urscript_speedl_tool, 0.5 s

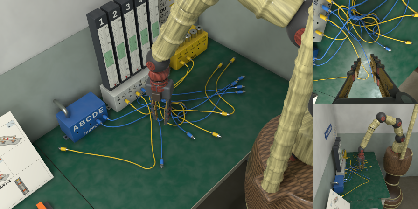R -51 1067 910, -2 100 -2, 96 1 -28, 32. Base. Camera 1186, -5 74 67, 100 6 0

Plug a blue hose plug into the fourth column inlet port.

speedl(in_tool([0.000, 0.145, 0.004, -0.05, -0.02, -1.24]), a=5)
rq_move(194)
set_base([0.000, 0.000, 0.000])
